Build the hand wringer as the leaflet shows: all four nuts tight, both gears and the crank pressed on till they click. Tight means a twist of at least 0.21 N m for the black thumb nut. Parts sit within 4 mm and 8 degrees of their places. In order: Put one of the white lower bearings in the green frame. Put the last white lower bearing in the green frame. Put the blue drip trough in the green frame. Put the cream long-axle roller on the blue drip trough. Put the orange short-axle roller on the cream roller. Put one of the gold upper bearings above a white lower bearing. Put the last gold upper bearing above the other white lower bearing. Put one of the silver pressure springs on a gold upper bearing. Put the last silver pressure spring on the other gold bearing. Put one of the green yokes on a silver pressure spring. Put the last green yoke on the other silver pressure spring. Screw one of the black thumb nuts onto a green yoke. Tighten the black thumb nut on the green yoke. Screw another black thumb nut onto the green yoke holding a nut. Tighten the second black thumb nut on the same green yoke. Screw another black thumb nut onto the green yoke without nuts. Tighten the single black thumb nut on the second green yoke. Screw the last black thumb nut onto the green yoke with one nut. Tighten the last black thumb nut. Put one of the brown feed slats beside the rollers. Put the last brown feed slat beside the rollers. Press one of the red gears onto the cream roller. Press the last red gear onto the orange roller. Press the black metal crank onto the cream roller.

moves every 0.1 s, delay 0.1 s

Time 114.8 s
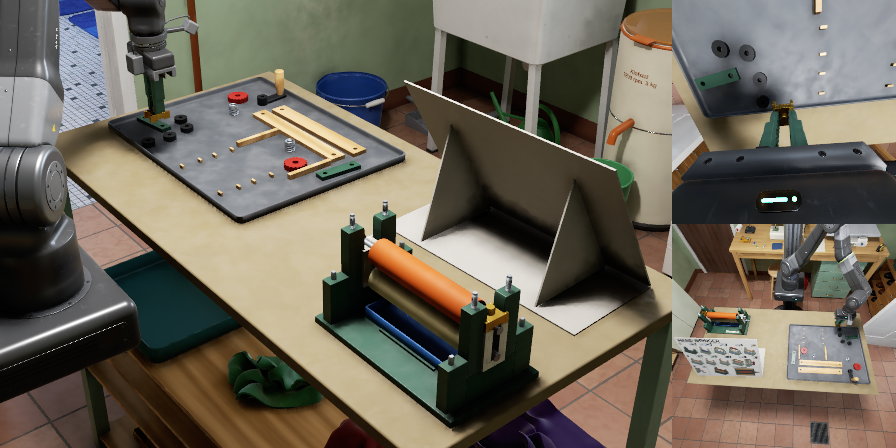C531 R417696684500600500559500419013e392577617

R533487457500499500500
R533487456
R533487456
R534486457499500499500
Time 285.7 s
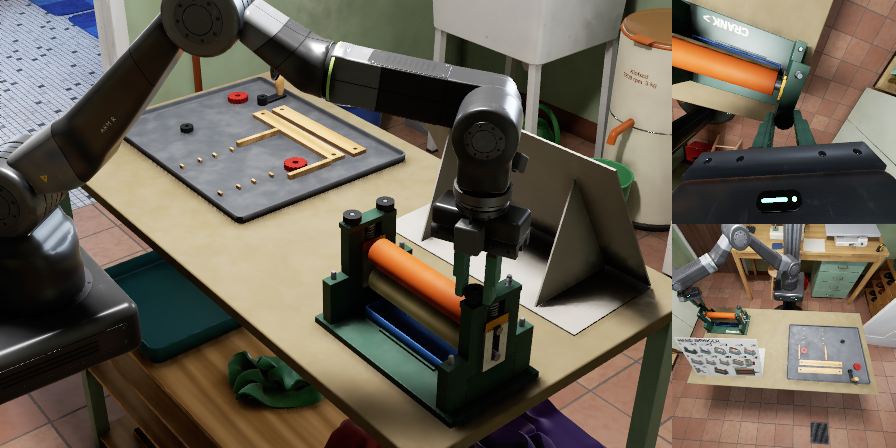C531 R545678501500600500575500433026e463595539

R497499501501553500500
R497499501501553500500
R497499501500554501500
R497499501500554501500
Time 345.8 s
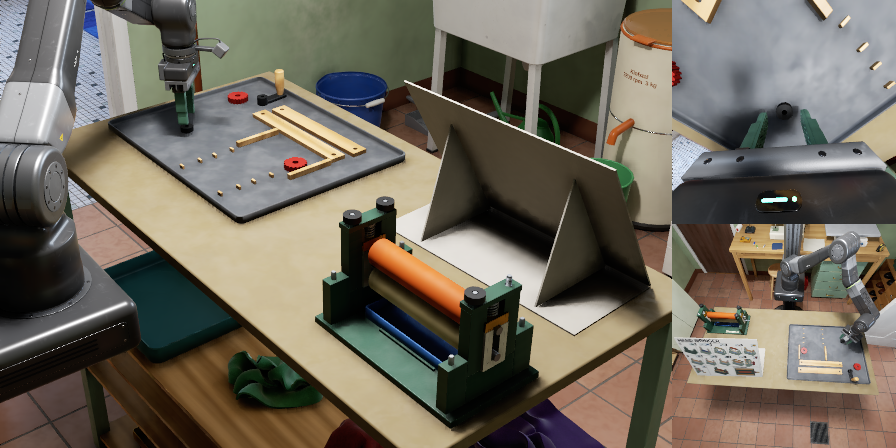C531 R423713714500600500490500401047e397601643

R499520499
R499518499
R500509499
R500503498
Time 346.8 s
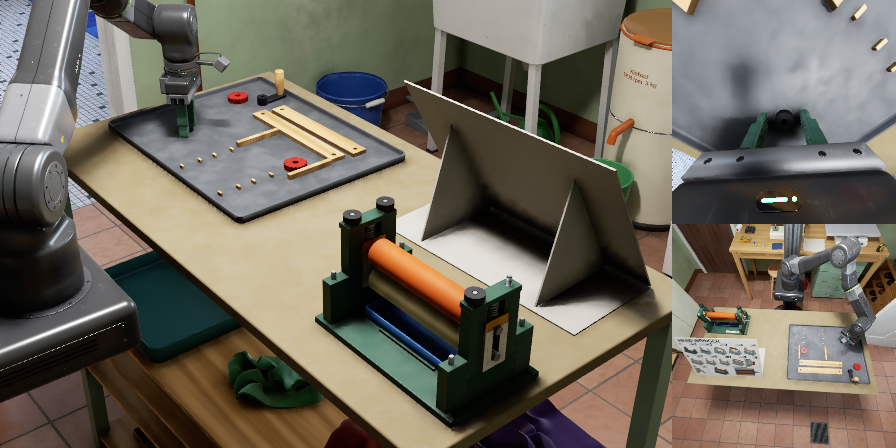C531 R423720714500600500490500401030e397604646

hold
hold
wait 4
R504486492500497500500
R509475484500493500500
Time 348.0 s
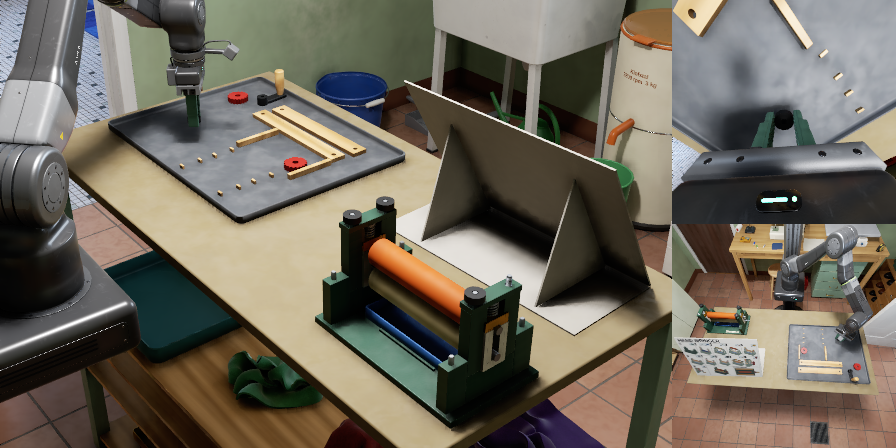C531 R432709701500600500509500400026e402591633

R530485455499484500500
R530486455500484500500
R530486455500484499500
R531486454499484499500
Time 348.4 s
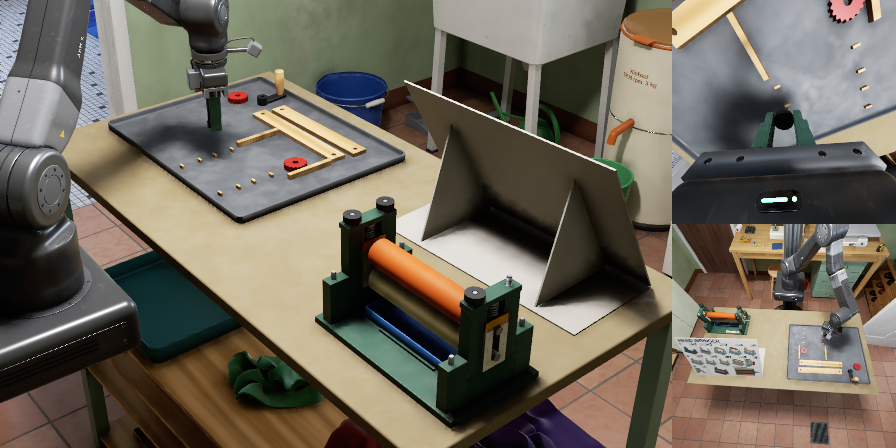C531 R445703681499600501533501405026e408582621

R531487454499484500500
R531487455500484500500
R530487455500484500500
R530487454499484499500
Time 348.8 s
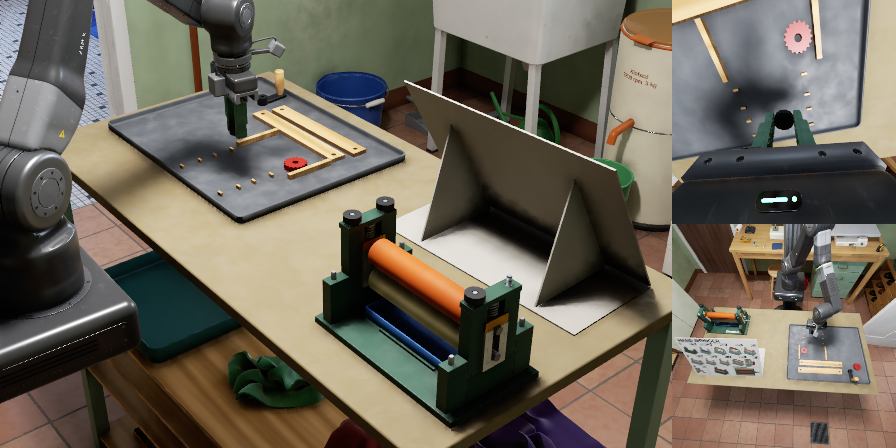C531 R458698661500600501555501416026e413576609

R530487454499484499500
R530486455500484500500
R530487455500484500500
R530487455499484500500
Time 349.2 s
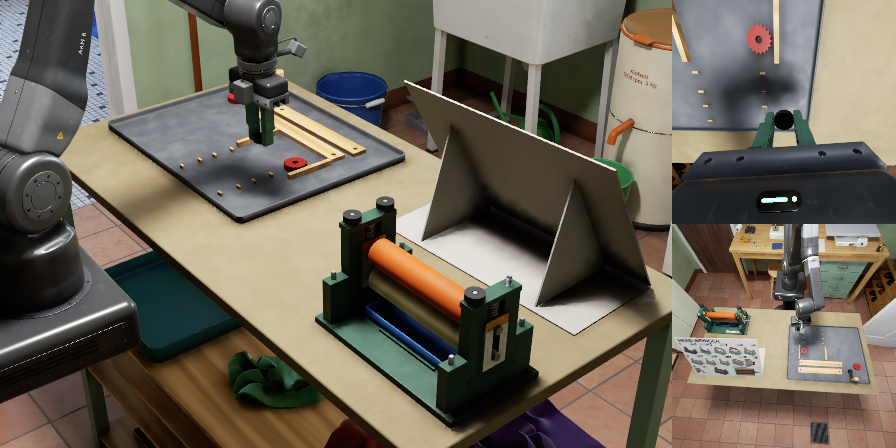C531 R471692642500600501573501432026e417571597

R530487455499484499500
R531487455500484499500
R530487455500484500500
R530487455499484500500
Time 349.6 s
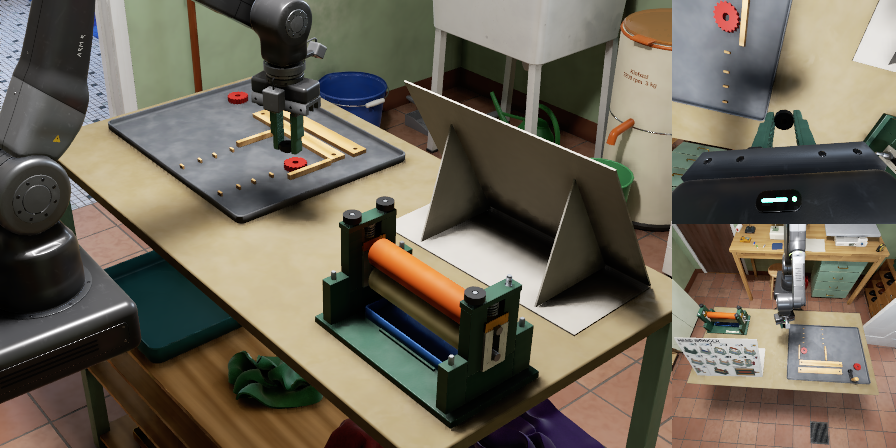C531 R484687622500600501588500452026e421569587

R530487455499484499500
R530487456499484499500
R530487456500484500500
R530487455500484500500
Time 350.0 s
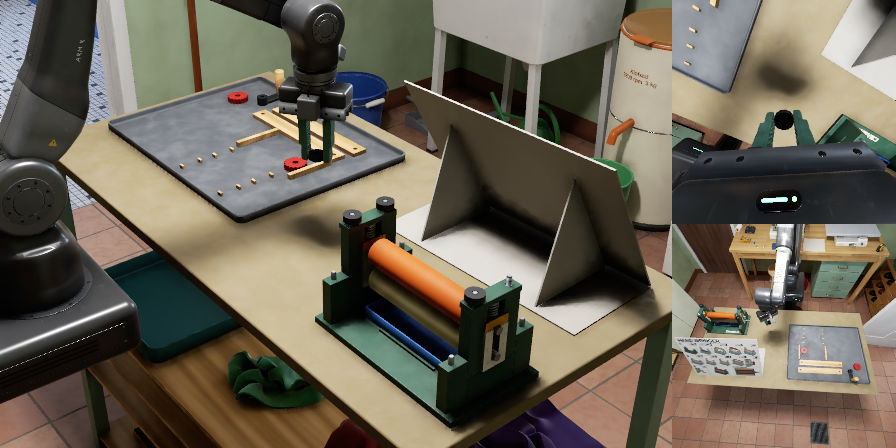C531 R498681600500600500597500477026e425569580

R530487455499484499500
R530488456499484499500
R530488456500484500500
R530487456500484500500
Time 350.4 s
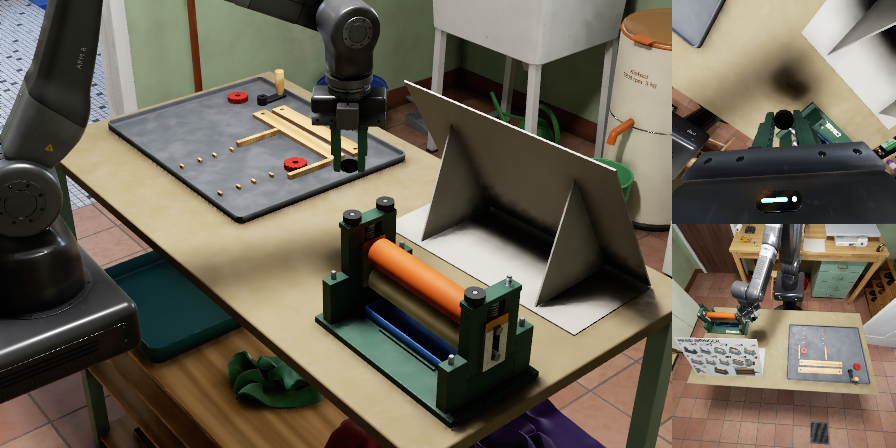C531 R510676582500600500600500499026e431571573

R530487456499484499500
R530487456499484499500
R529487455500484500500
R529487455500484500500
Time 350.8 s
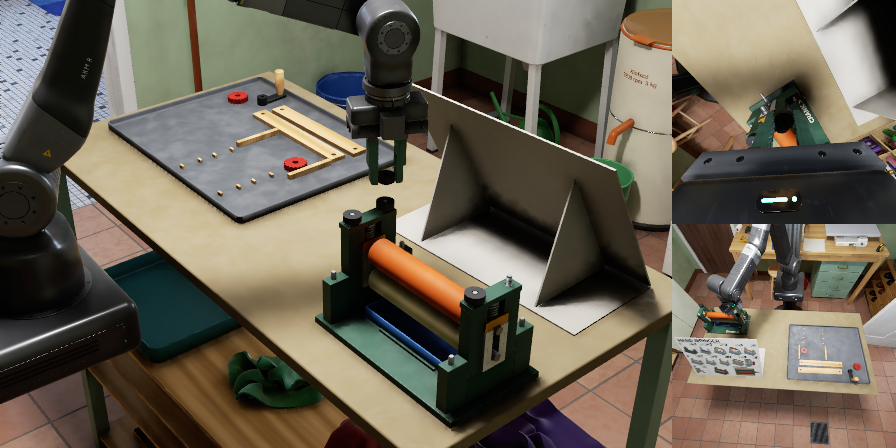C531 R523671563500600500597500523026e440574566

R529487456500484499500
R529487456499484499500
R529488456499484499500
R530490456500484500500
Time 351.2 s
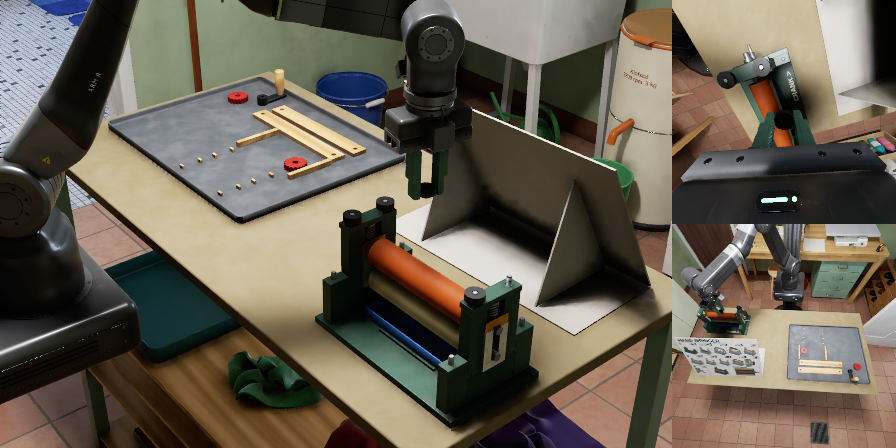C531 R536665543500600500589500546026e450581558

R530492456500484500500
R530495456500484499500
R529501456500484499500
R527508458500485500500
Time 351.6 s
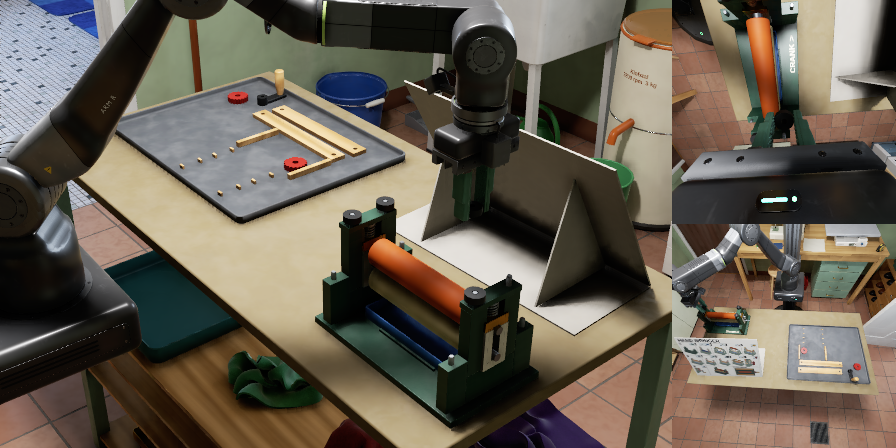C531 R549663523500600501575499566026e463593548

R520517469499487500500
R512523481499490499500
R504519492500494499500
R500512498500497499500
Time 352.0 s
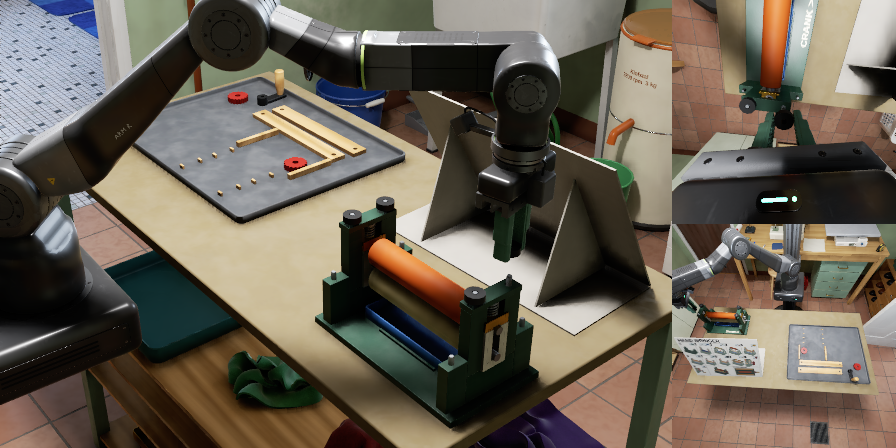C531 R557671511500600500562500578026e471603543

R498506500
hold
hold
hold
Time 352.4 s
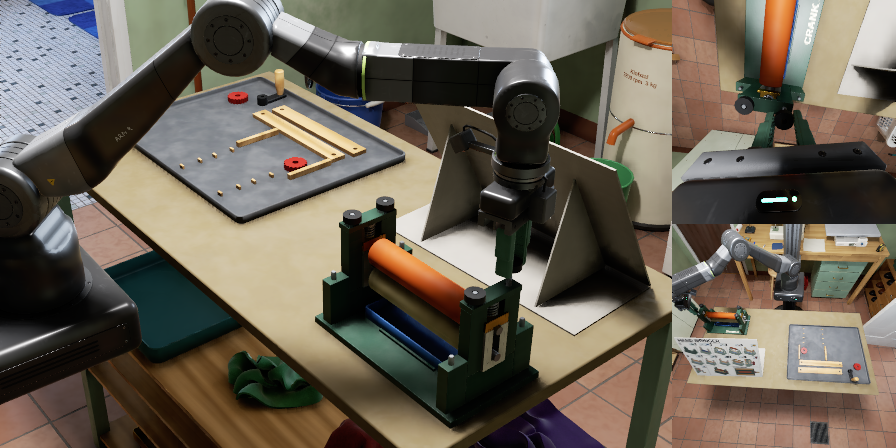C531 R557674510500600500561500579026e471603543

hold
hold
R498499502
R497499502
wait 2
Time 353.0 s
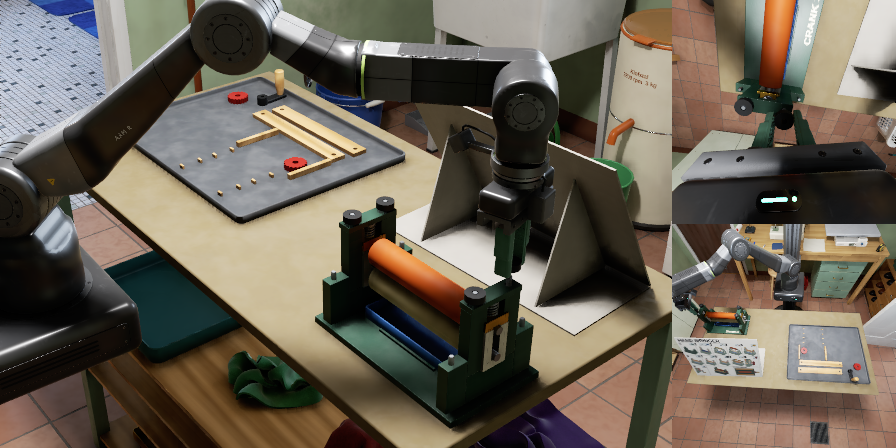C531 R557674511500600500561500579026e470602543

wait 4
R499501501
R499504500
R498507500
R498507500
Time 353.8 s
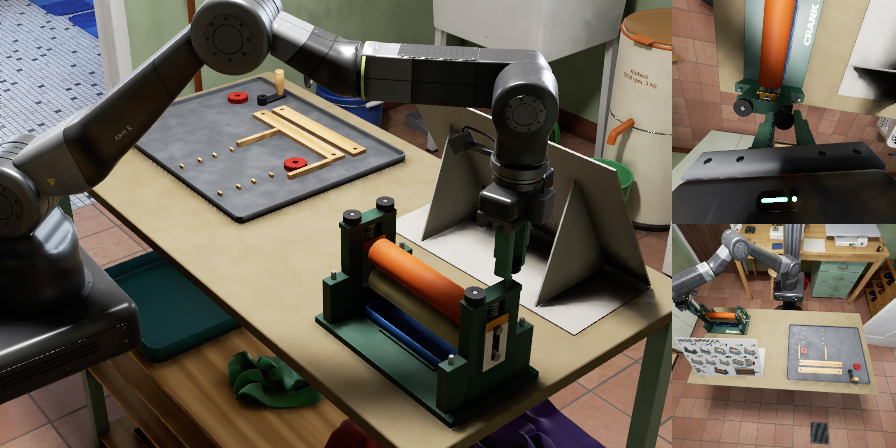C531 R557675511500600500561500579026e471603543

R499507500
R499506500
hold
R498500501
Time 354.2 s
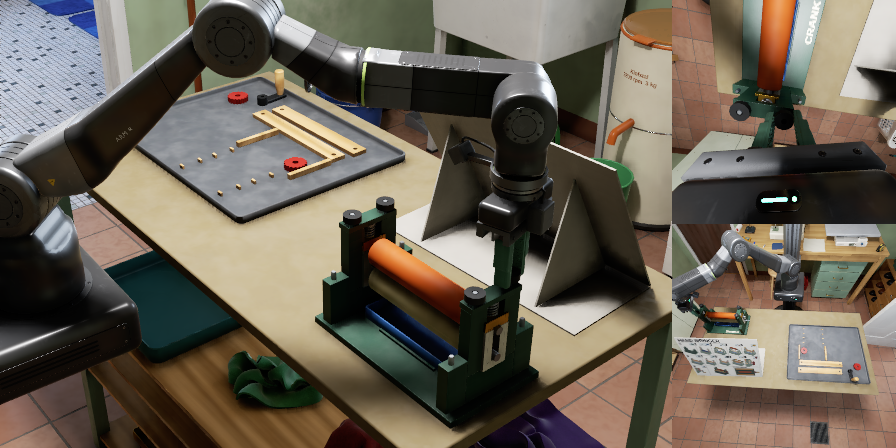C531 R557678511500600500561500579026e471603543

hold
hold
R498500501500522500500
R498499501500545500500
R498499500500553500500
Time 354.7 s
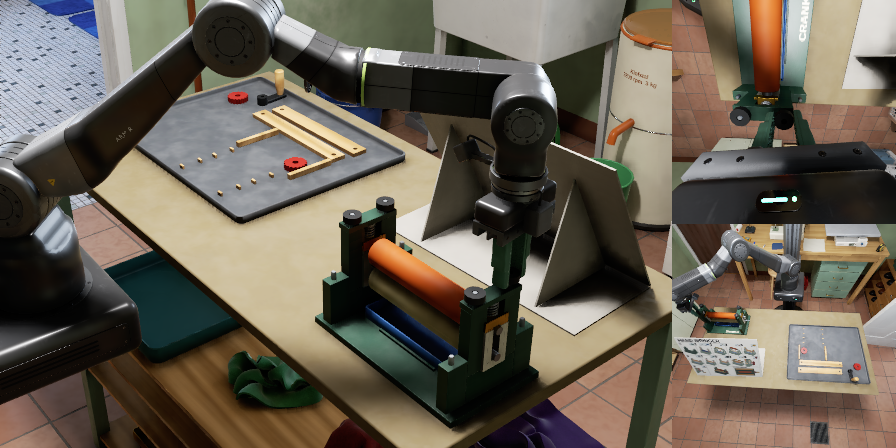C531 R557678511500600500583500556026e471603543

R498499500500553500500
R498499500500553500500
R498499500500553500500
R498499500501553500500
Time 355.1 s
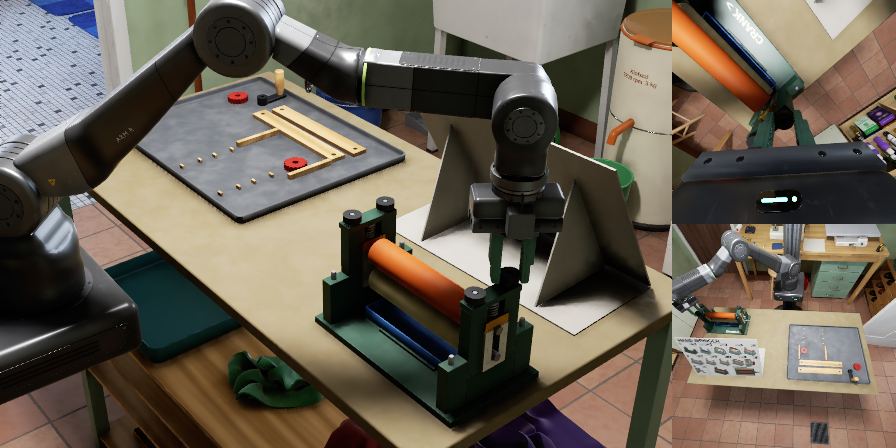C531 R557678511500600500598500479026e471604543

R498499500501553500500
R497499500500554500500
R497499501500554500500
R497499501500553500500
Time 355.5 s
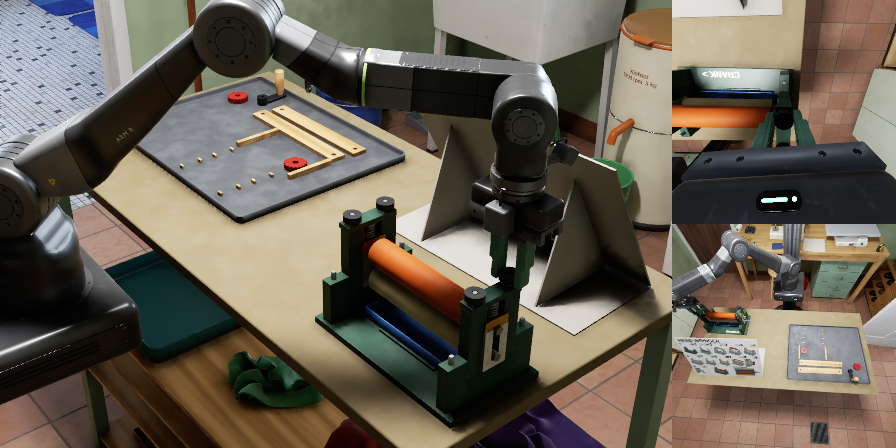C531 R557678511501600500553500415026e471603543

R497499501500553500500
R497499501501553500500
R497499501501553500500
R497499501501553500500
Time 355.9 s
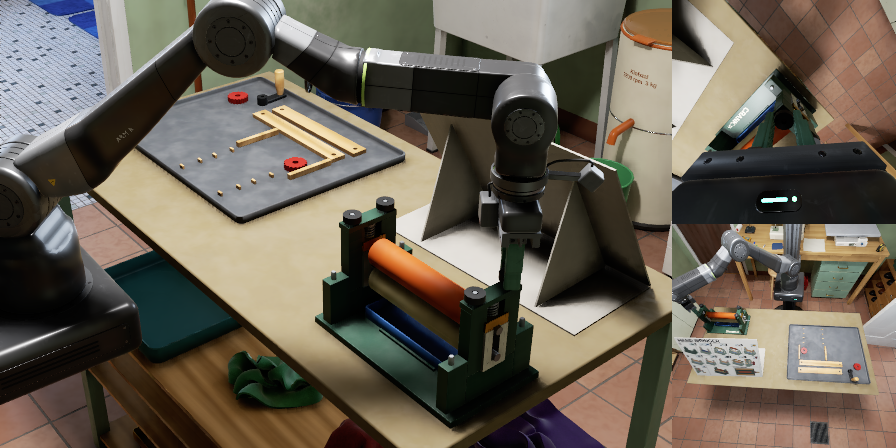C531 R557678510501600500476500403026e471603543

R497499501501553500500
R497499501501553500500
R497499502501553500500
R497499502501553500500
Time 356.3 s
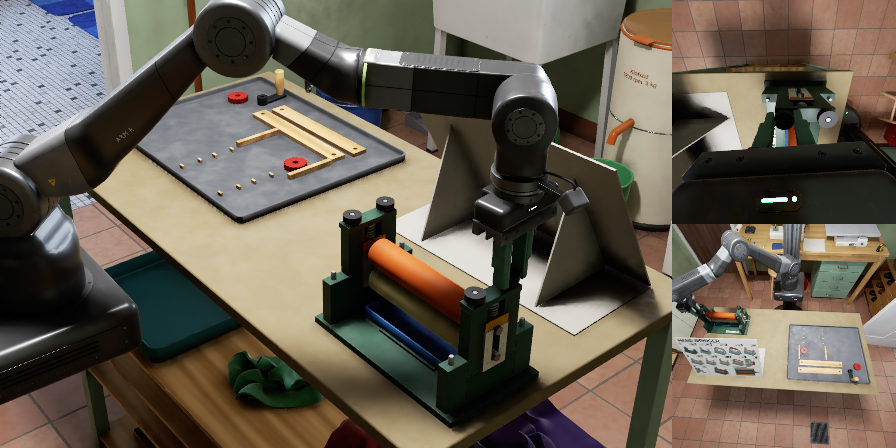C531 R557678510500600499414500449026e471603543

R497499502501553500500
R497499502501553500500
R498499502501553500500
R498499502501553500500
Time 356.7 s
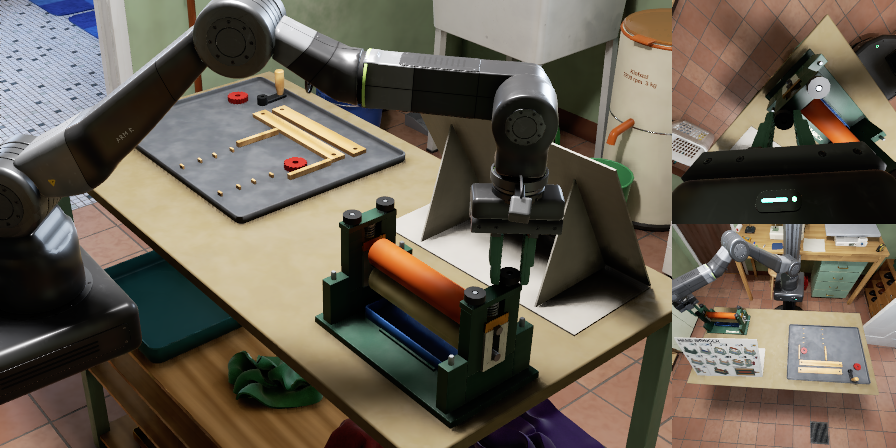C531 R557678510500600500404500526026e471604543

R498499502501553499500
R498499502501553499500
R498499502501553500500
R498499502500553500500
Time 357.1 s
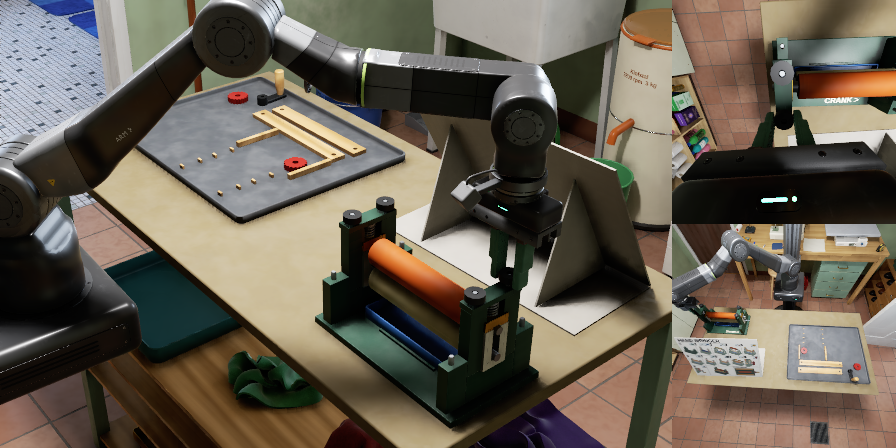C531 R557678510500600500452500587026e471603543

R498499502500550500500
R498499501501531500500
hold
R498499501500502500500
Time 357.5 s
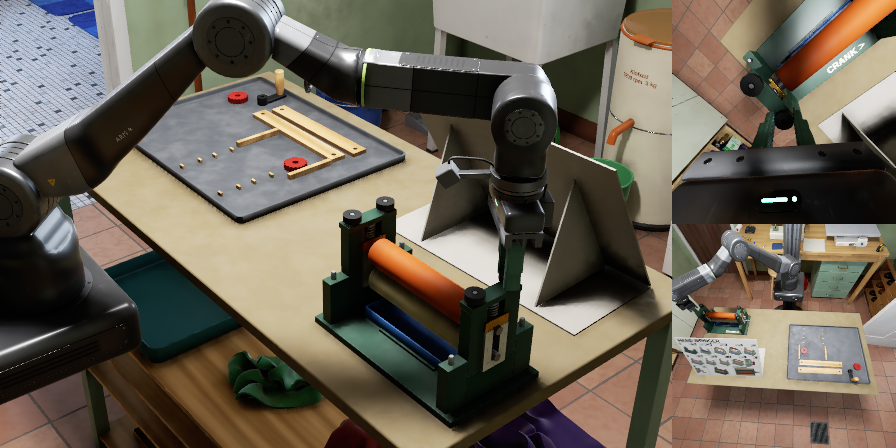C531 R557678510500600500497500600026e471603543

hold
hold
R499499501501499500510
R499499501501499500509
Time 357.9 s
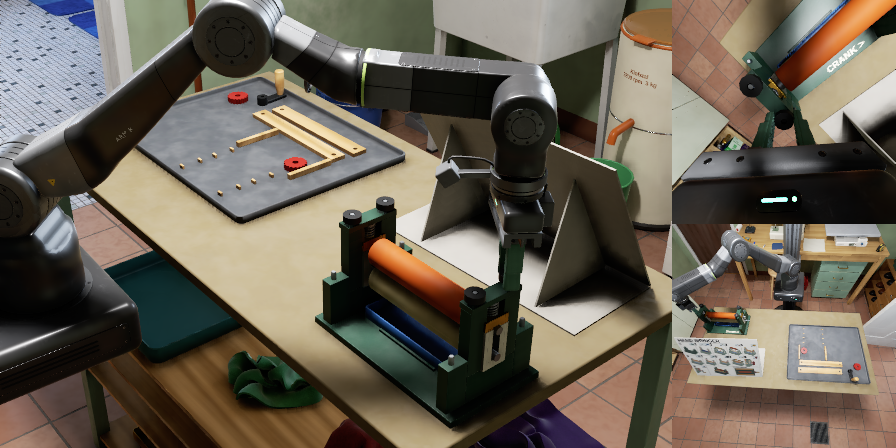C531 R557678510500600500497500600026e471604543

hold
hold
R498499501
hold
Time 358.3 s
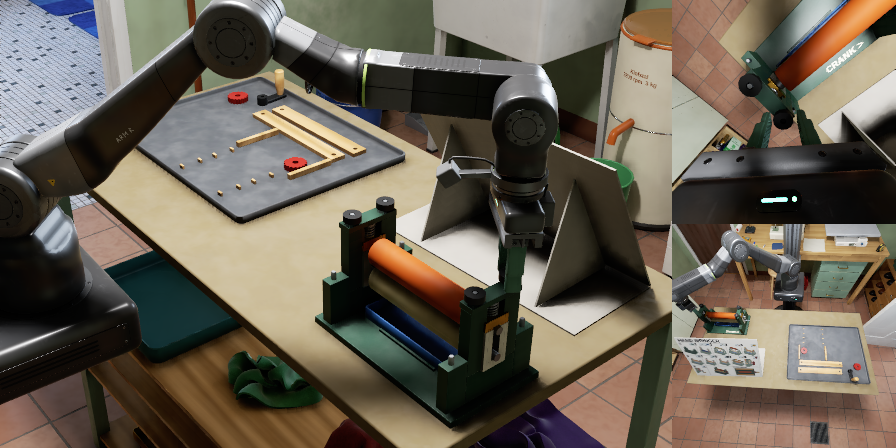C531 R557679511500600500497500600035e471604543

R498499500500497500500
R499499500500479500500
R499499500500459499500
R498498500500450499500
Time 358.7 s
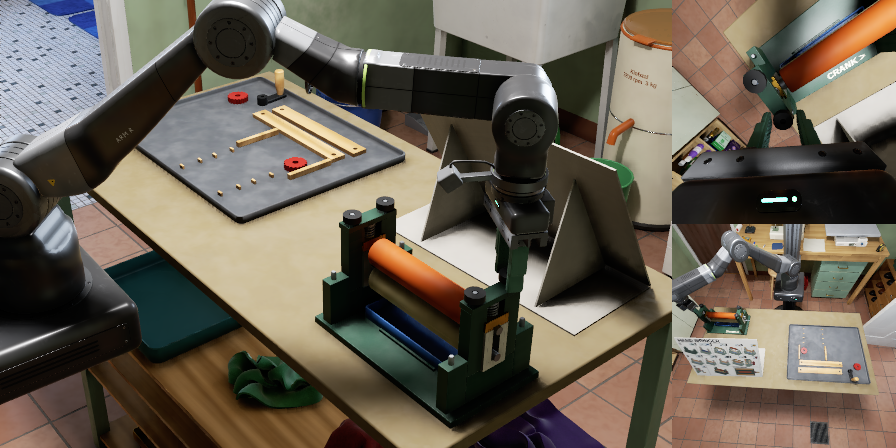C531 R557679511500600501466500594035e471604543

R498498500499448500500
R499499500499448500500
R499499501500448500500
R498499500500449500500
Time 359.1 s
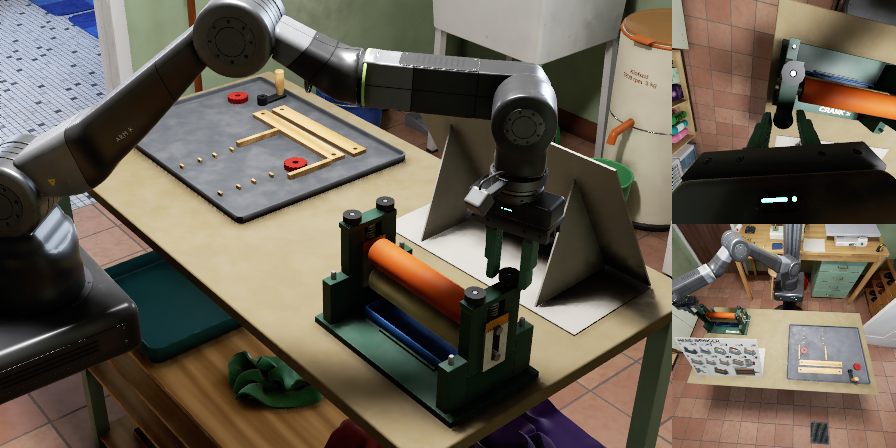C531 R557678511500600500410500543035e471604543

R498498500500449500500
R499498500500448500500
R499499500500448500500
R498499500500448500500
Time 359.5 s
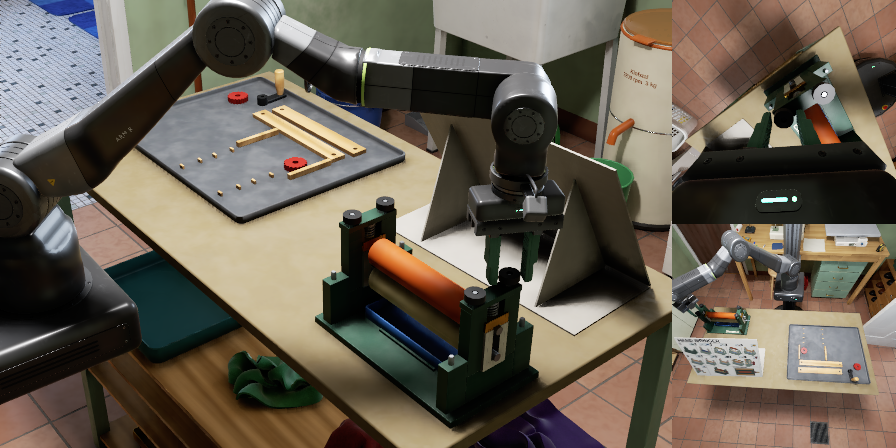C531 R557678511500600500406500467035e471604543

R498499500500449500500
R499499500500449500500
R499499500500448500500
R498498500500448500500
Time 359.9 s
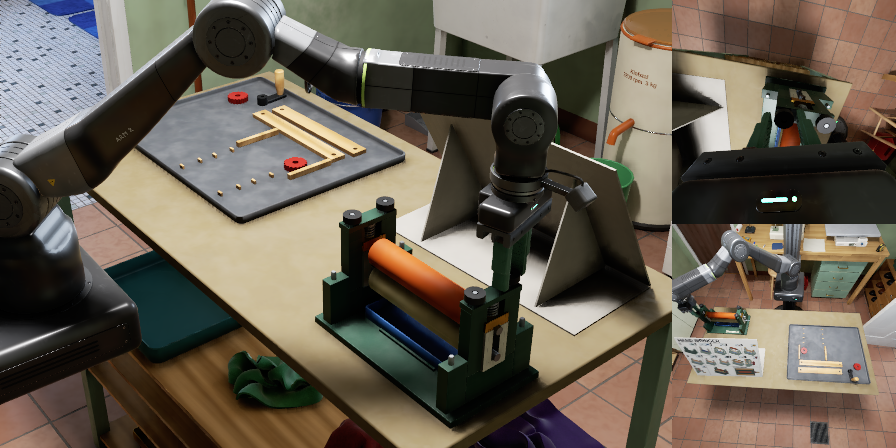C531 R557678511500600500456500410035e471604543

R498498501500448500500
R498499501500448500500
R499499500500449500500
R499499500500449499500
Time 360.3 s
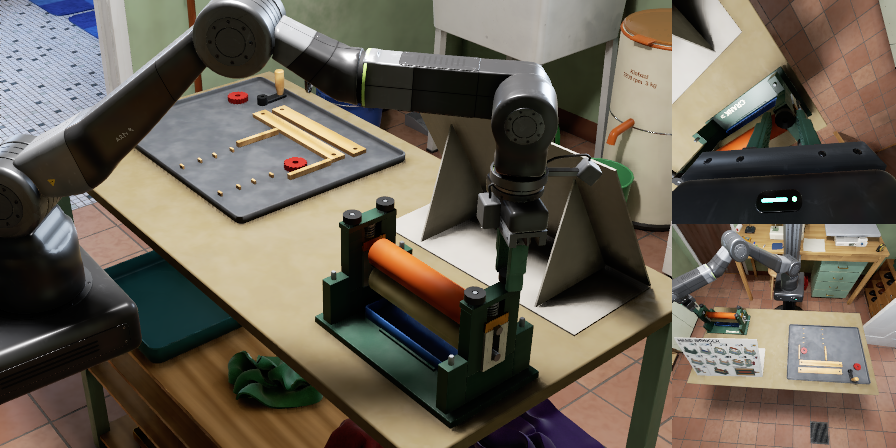C531 R557678511500600500532500405035e471604543

R499499500500448499500
R498498500500448500500
R498498500499449500500
R498499500499449500500
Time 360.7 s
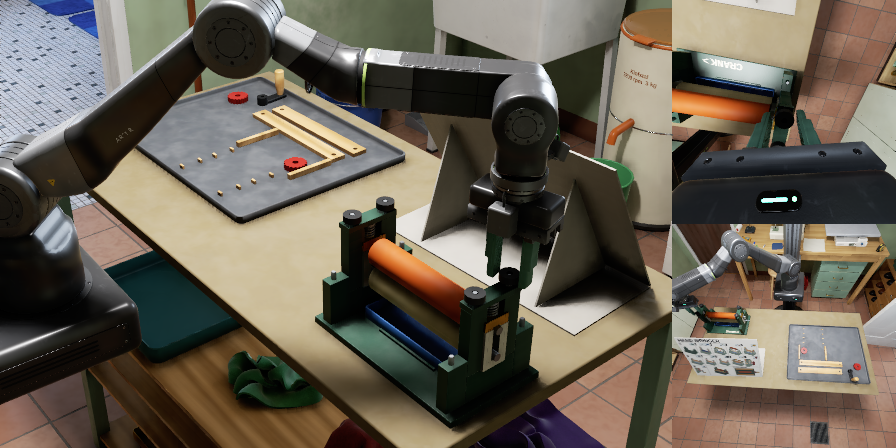C531 R557678511500600500589500455035e471604543

R499499501500448500500
R499499500500448500500
R498499500500448499500
R498498500500448499500
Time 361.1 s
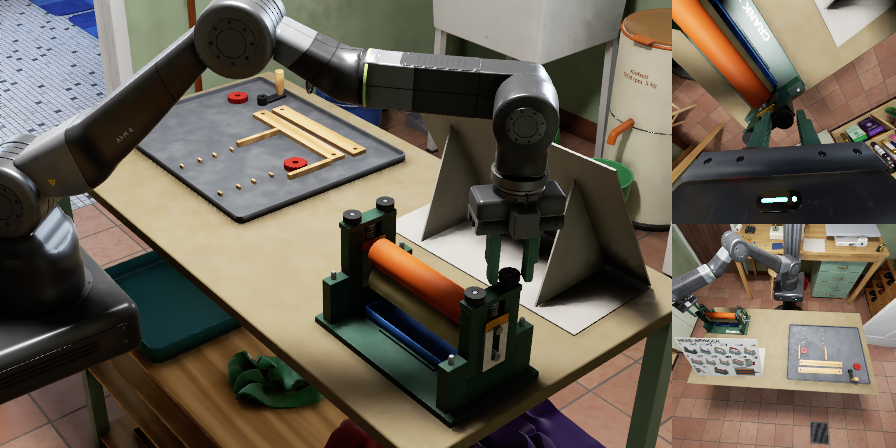C531 R557678511500600500595500532035e471603543

R499498500500449500500
R499499500500449500500
R499499501500452500500
R498498500500470500500
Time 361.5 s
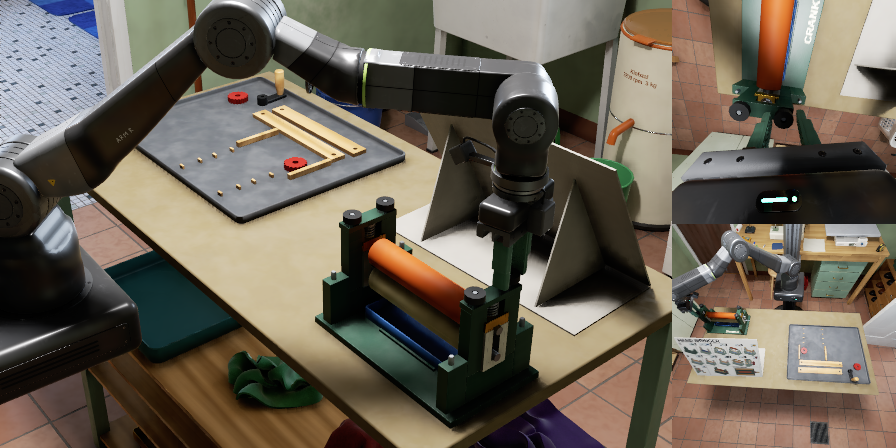C531 R557678511500600500547500588035e471604543

R498499500500489500500
hold
R499499501500500499465
hold
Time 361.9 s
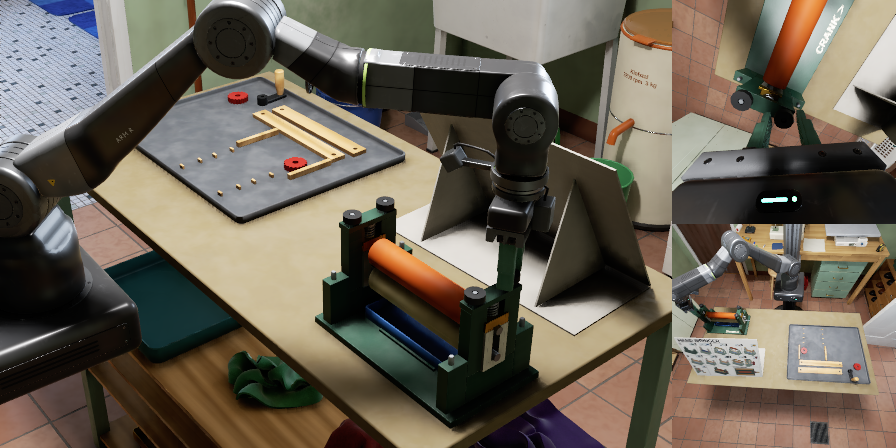C531 R557678511500600500538500592035e471604543

hold
R498499500
hold
hold
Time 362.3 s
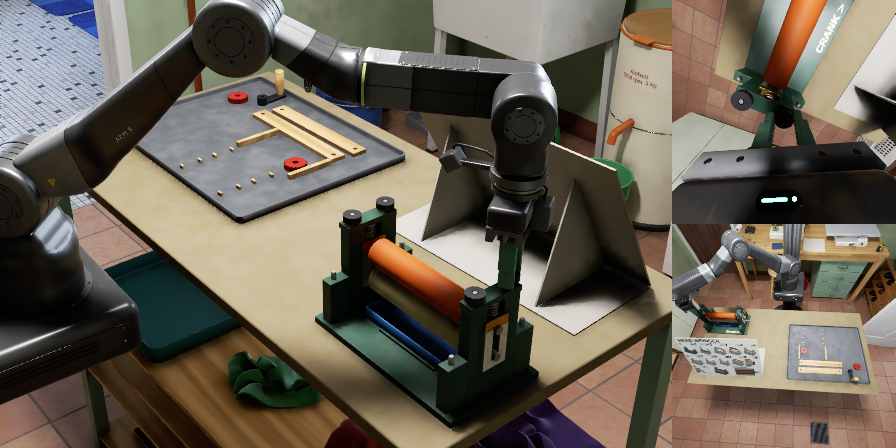C531 R557678511501600500538500592026e471603543

R499499501500504500500
R499499501500522500500
R499499501500541500500
R499499501501550500500
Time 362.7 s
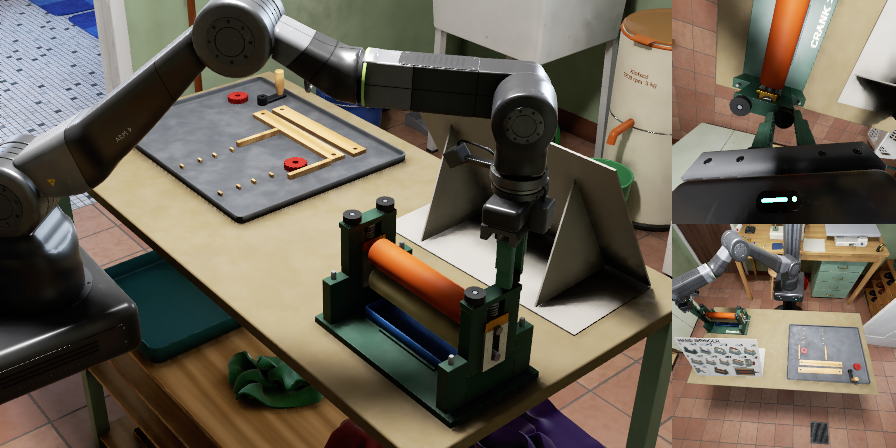C531 R557678511500600500565500576026e471604543

R498499500501552500500
R498499500500552500500
R498499501500552500500
R498499501500552500500
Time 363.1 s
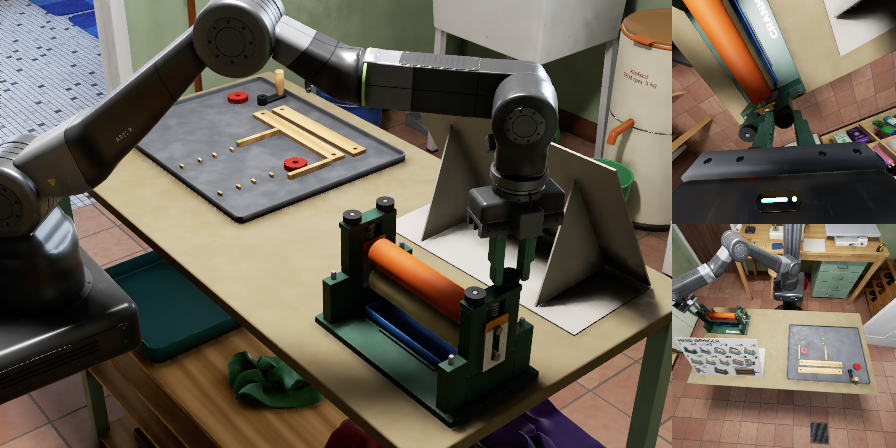C531 R557678511500600500600500507026e471603543

R498499501500551500500
R498499501501551500500
R498499501501552500500
R498499501500552500500
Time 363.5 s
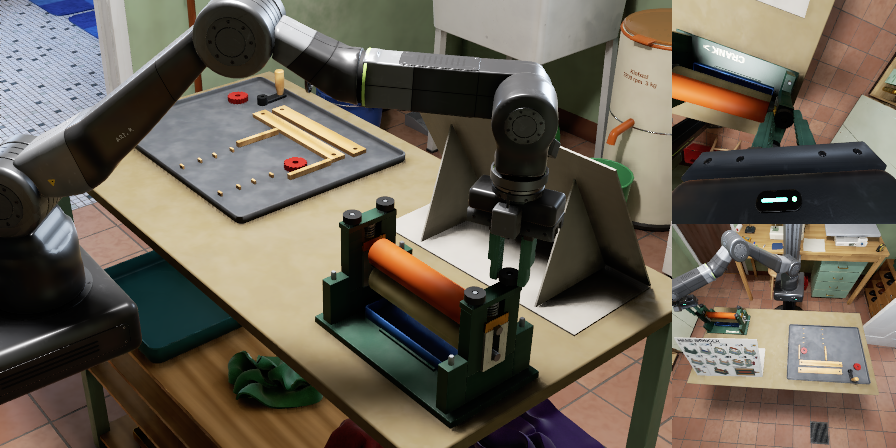C531 R557678511500600500576500435026e471603543

R498499501500552500500
R498499501500551500500
R498499501500551500500
R498499501500552500500
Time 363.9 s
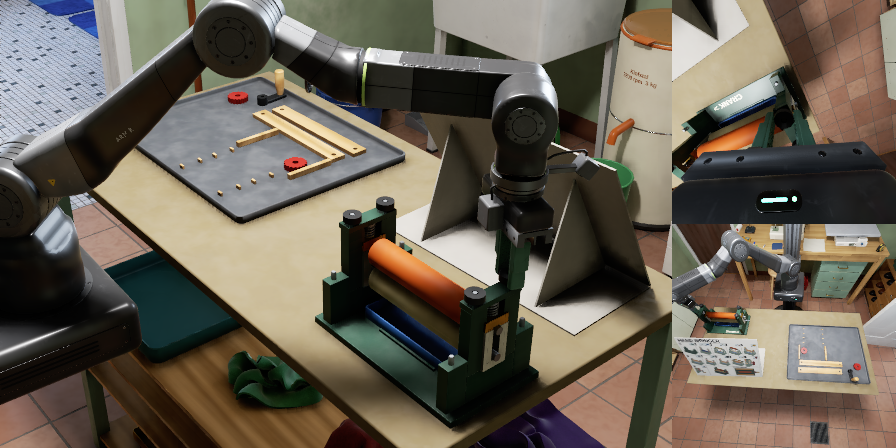C531 R557678511500600500509500400026e471604543

R498499501500552500500
R498499501501552500500
R498499501501552500500
R498499501500551500500
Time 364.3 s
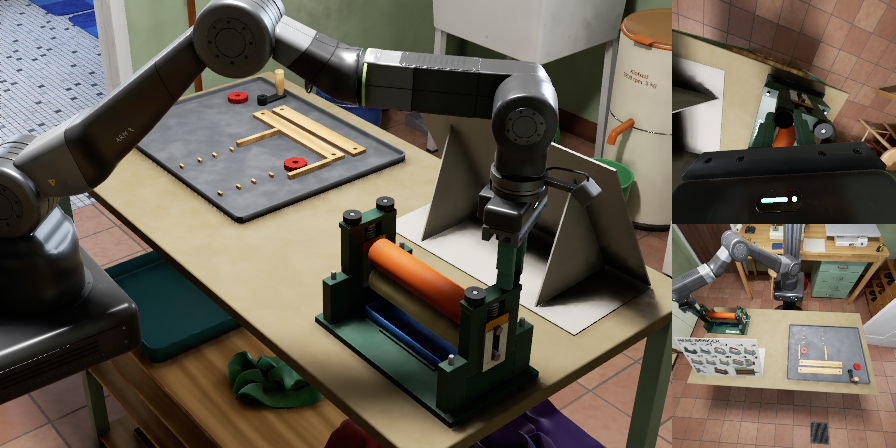C531 R557678510500600500436500423026e471604543

R498499501500551500500
R498499501501552500500
R498499501501552500500
R498499501500552500500
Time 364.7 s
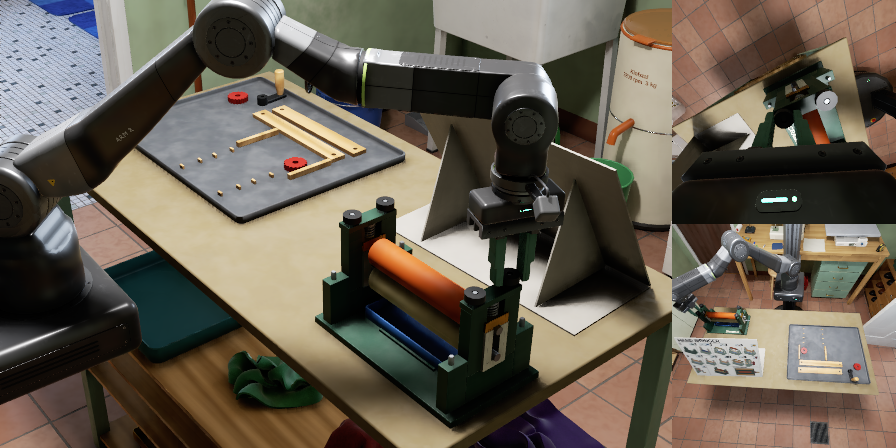C531 R557678510500600500400500490026e471604543

R498499501500552500500
R498499501501551500500
R498499501501551500500
R498499501500552500500
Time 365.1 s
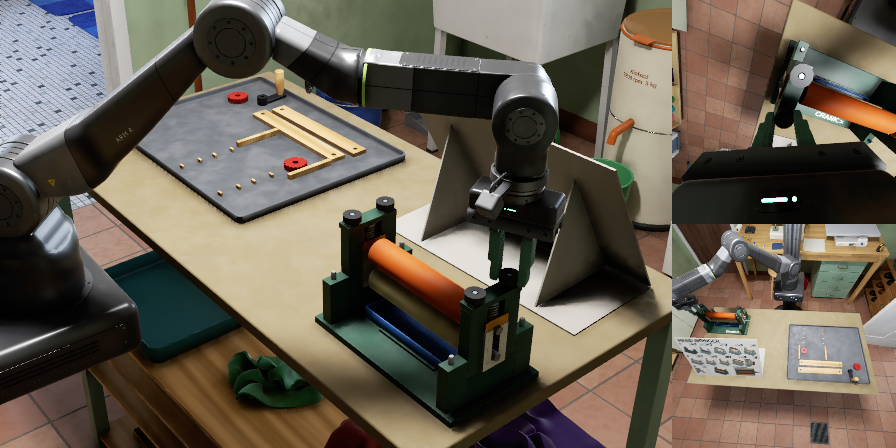C531 R557678510500600500422500563026e471604543

R499499501500552500500
R499499501500552500500
R499499501500548500500
R499499501500530500500
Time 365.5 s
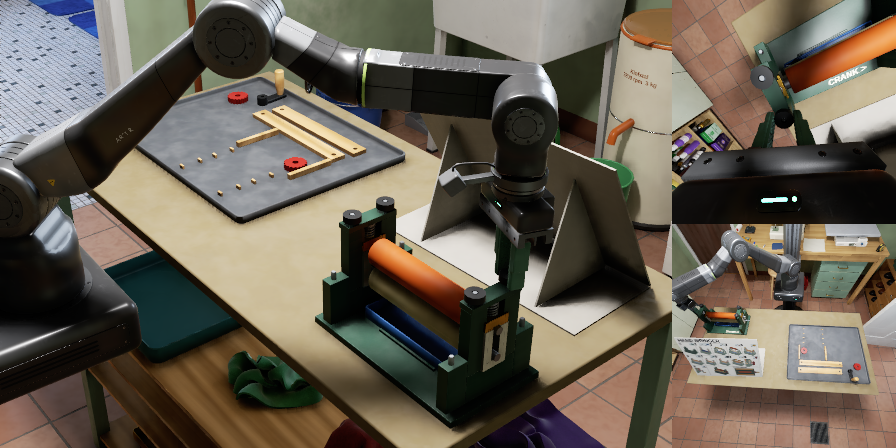C531 R557678510500600500487500599026e471604543

hold
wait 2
R499499501500500500510
R499499501500500500509
hold
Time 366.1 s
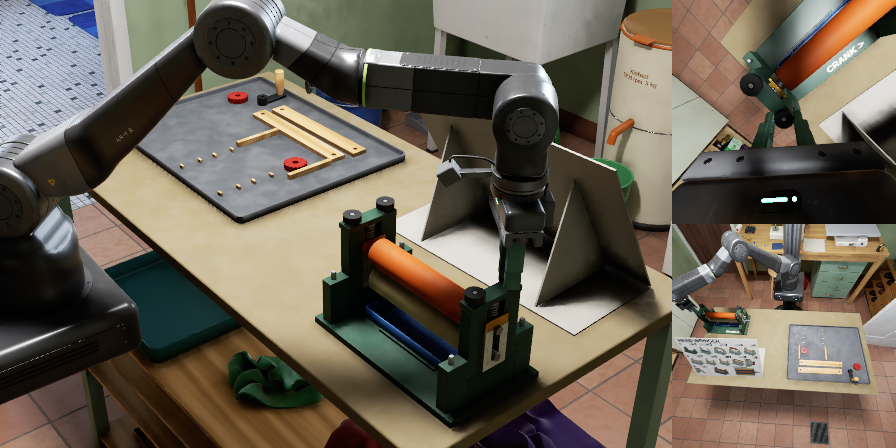C531 R557678510500600500497500600026e471604543

hold
hold
hold
R498498499500488499500
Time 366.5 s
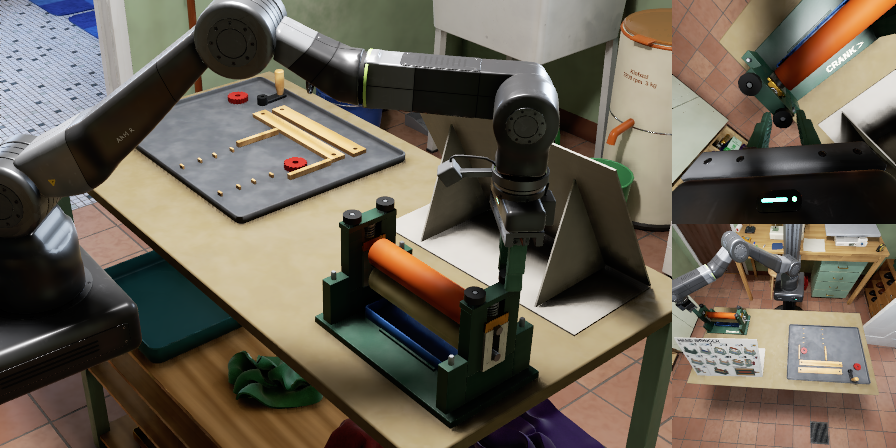C531 R557678511500600500497500600035e471604543

R498498500500467499500
R498499500500453500500
R499499500500449500500
R499499500500449500500
